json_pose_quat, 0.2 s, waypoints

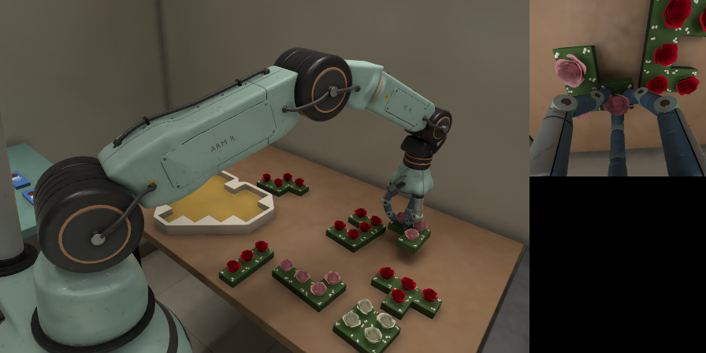R 628 -198 892, -1 0 -100, 58 81 0, 16, tips 0 -18 146, 14 8 146, -13 7 145. Base. Camera -179 -437 1421, 67 57 -48, 66 -75 3
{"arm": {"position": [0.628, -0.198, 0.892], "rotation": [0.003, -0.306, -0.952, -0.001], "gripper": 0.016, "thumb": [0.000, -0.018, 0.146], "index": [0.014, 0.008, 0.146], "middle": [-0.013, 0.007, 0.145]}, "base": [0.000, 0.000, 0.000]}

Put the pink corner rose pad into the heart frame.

{"arm": {"position": [0.622, -0.171, 0.912], "rotation": [0.006, -0.340, -0.940, 0.000], "gripper": 0.002, "thumb": [0.000, -0.008, 0.142], "index": [0.003, 0.000, 0.140], "middle": [-0.003, 0.001, 0.140]}}
